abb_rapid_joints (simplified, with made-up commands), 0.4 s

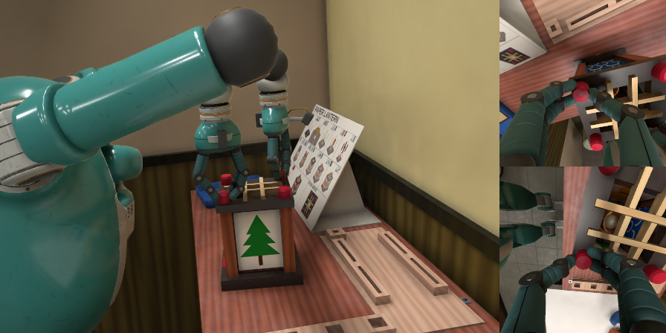R joints 113 50 -83 121 105 -79 91, 336 -46 206, -1 0 -100, 100 5 -1, 15, tips 0 -17 145, 12 14 146, -12 16 146. L joints 111 42 -85 89 -76 84 -52, 479 39 206, 1 1 -100, -52 -86 -1, 14, tips 0 15 145, 12 -17 146, -12 -15 146. Torso joints 470. Base. Camera 193 -922 506, 22 94 -27, 97 -25 -9
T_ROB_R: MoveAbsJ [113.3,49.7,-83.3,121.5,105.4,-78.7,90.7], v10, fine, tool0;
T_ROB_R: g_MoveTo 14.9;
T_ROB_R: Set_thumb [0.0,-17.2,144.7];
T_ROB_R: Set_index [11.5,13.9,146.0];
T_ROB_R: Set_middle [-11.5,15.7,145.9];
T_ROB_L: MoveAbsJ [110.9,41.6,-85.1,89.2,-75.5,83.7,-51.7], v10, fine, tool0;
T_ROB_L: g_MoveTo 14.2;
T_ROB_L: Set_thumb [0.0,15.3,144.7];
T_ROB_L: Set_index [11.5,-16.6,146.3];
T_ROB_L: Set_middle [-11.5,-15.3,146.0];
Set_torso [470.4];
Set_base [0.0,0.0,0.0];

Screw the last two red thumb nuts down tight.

T_ROB_R: MoveAbsJ [117.3,50.0,-87.8,121.5,107.0,-75.0,136.1], v50, fine, tool0;
T_ROB_R: g_MoveTo 19.3;
T_ROB_R: Set_thumb [0.0,-20.3,145.2];
T_ROB_R: Set_index [11.5,16.7,146.3];
T_ROB_R: Set_middle [-11.5,18.3,146.2];
T_ROB_L: MoveAbsJ [108.1,41.6,-81.0,89.4,-77.9,86.4,-97.7], v50, fine, tool0;
T_ROB_L: g_MoveTo 18.5;
T_ROB_L: Set_thumb [0.0,18.4,145.2];
T_ROB_L: Set_index [11.5,-19.3,146.7];
T_ROB_L: Set_middle [-11.5,-18.0,146.3];
Set_base [0.0,-0.1,0.0];
